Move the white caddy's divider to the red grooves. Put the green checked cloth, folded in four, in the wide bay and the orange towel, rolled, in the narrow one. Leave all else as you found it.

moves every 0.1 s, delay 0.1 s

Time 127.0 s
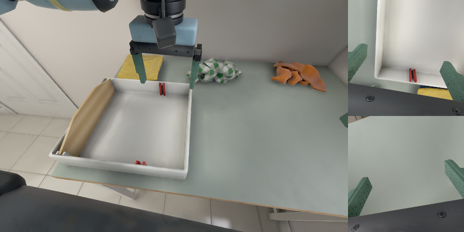C552 R587548272501600500402501518110e627491207 L498556312499600500401499517110e424512298 E510552

hold
R500498500 L500498500e500504502
R500492500e497490497 L500492499e502506504
R500484499e495481496 L500484499e503504504
R500478499501500500500e495476496 L500478500e504499503
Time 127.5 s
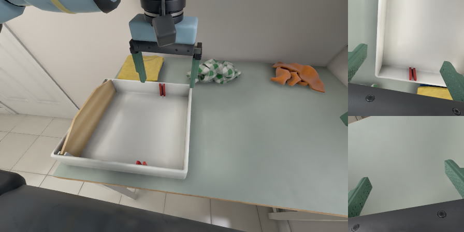C552 R587547273500600500402500518110e627491207 L498556312499600500401499517110e424516299 E510552

R500474500e495474496 L500474500501500500500e505494502
R500476500e495475498 L500476500e504491500
R500477500e496477498 L500477500e503489500
R500479500e497478499 L500479500e503488499
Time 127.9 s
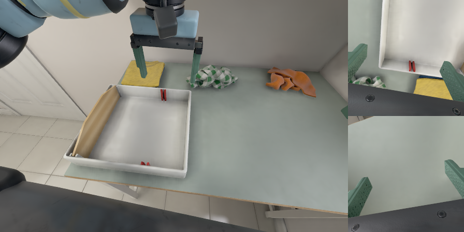C552 R587546275500600501402500518110e625490208 L499554315500600501401500517110e427523302 E510552

R500479500e497478499 L500480500e503487499
R500480500e497478499 L500480501e502487499
R500480500e497478499 L500480500e503487499
R500480500e497478499 L500480500e503487499
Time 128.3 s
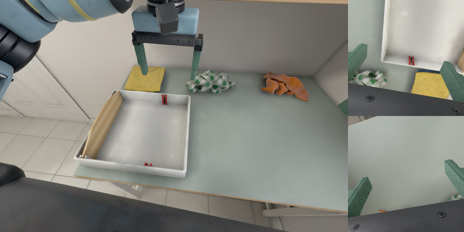C552 R588546278500600501402500518110e624490210 L499554317500600501401499517110e428526304 E510552

R500481501e497478500 L500481500e503487499
R500485501e498479501 L500486500e502490499
R500492501499500500500e499484502 L500493501499500500500e502496500
R500499500 L500499501e500501500
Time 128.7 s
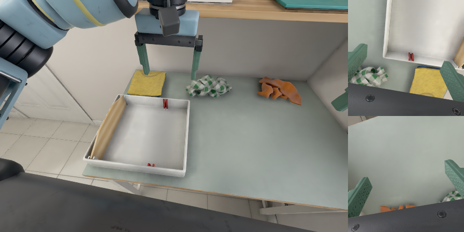C552 R588548281500600500402500518110e624489212 L500556320500600501401499517110e430531307 E510552

Le502504501
hold
R500498500
hold
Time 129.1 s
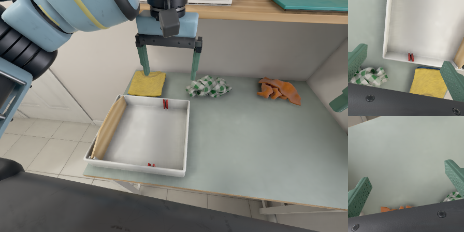C552 R588548281500600500402500518110e623488213 L500556320499600500401499517110e431531307 E510552

hold
R502500500
R506500499501501500500e503499495
R511499497e504501491
R516499496502502500500e506504488
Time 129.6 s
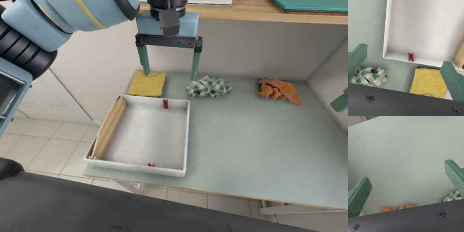C552 R590549281500600501402500519110e624489211 L500557320500600500401500517110e431532307 E510552

R520500495502503501500e508508485
R523501494502503501500e510510483
R526503493502503501500e511513482
R528505491503503502500e512515480
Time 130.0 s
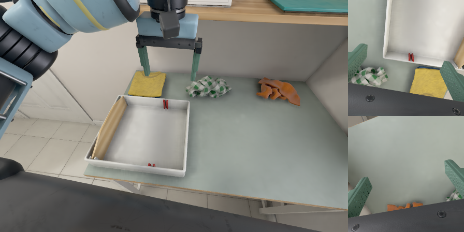C552 R598549279499600503403498523110e628492206 L500557320500600500401500517110e431532307 E510552

R529507490503503503500e513519478
R529510489502502503500e513522479
R528514489502501503500e513525481
R525517489502501504500e514529481
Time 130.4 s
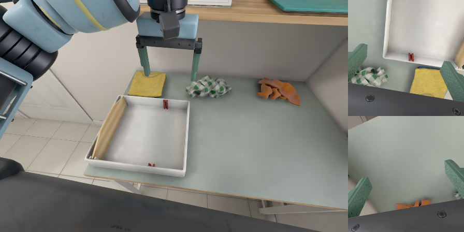C552 R610552275495600507404493526110e633501196 L500557320500600500401500517110e431532307 E510552

R522522489502500504500e514533484
R518526491501498505500
R513528494501496505500
R507531498501494505500e511538497
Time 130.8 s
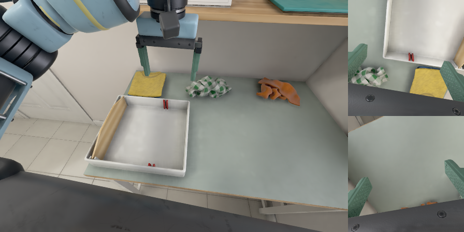C552 R620561270487599510404485525110e640516189 L500557320500600500401500517110e431532307 E510552

R501533502501492505500e511542503
R496533505501490505500e509541509
R490532508501488504500e507537514
R484531512501487503500e506536521
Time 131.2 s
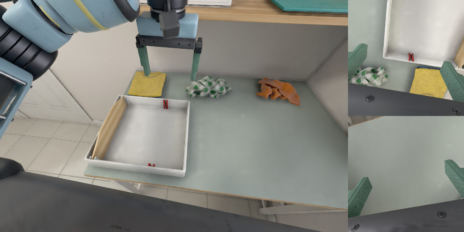C552 R621575271478597510404477513110e644533190 L500557320500600500401500517110e430532307 E510552

R479529515501485502500e504535525
R476526516501484501500e502531529
R473522518501483500500e500524531
R470519520501482499500e498521536
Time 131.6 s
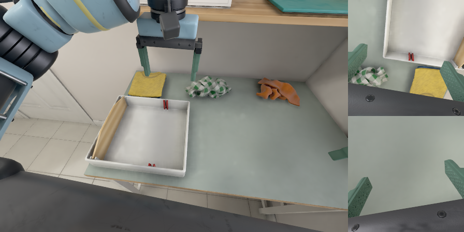C552 R612588277473596506404473491110e646548200 L500557320500600500401500517110e430532307 E510552

R470516520502481497500e496516536
R472513518502481496500e494511536
R473509517502482495500e493506535
R474507516502483494500e492501535
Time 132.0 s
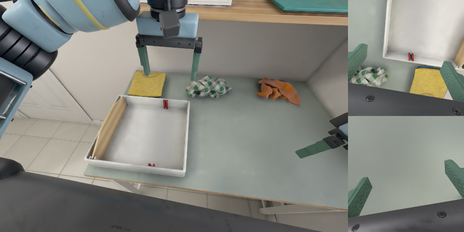C552 R600595285475597501410477463110e644555216 L500557320499600500401499517110e431532307 E510552

R476505514502484494500e492499531
R479504513502485494500e491497529
R482502512502486493500e491495527
R485501510502487493500e492493523
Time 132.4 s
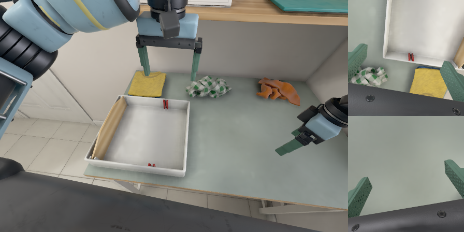C552 R588598293486599498421488439110e640555233 L500557320499600500401499517110e431532307 E510552

R487500508502489494500e492493520
R490500507501491494500e493493517
R492500506501492495500e494494514
R494499505501494496500e495495511
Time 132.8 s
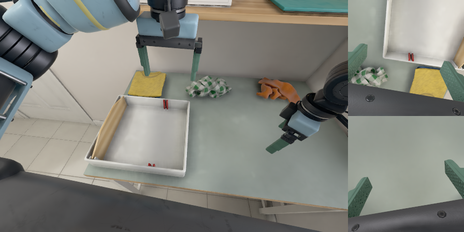C552 R583598296495600499431496428110e637552239 L500557320499600500401499517110e431532307 E510552

R496499503501496497500e496495508
R498499502
hold
R500500500500500500500
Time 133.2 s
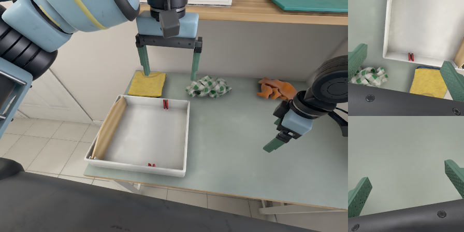C552 R582597297500600500435500424110e636550243 L500556320499600500401499517110e431531307 E510552

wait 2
E493500
E476499
E461499
E460499
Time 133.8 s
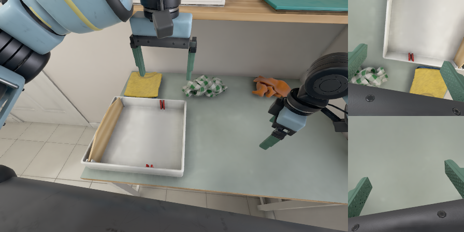C552 R578597301500600500440500420110e635550250 L495557320499600500401499511110e426532303 E507552

hold
hold
hold
hold
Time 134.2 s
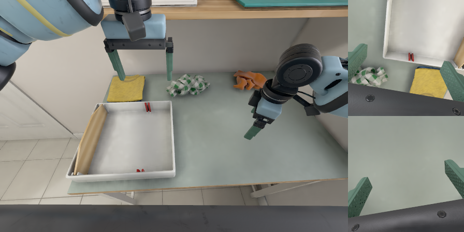C552 R568597309500600500449500414110e631550265 L484557318499600500400499500110e418532293 E500552

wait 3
B499498501
B497492504
B495484509
B493477513
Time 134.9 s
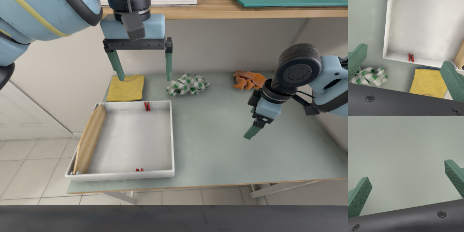C552 R569597309500600500449500414110e631550265 L484557318500600500400500500110e418532294 E500552

B492474514
B492476513
B494483510
B497492505
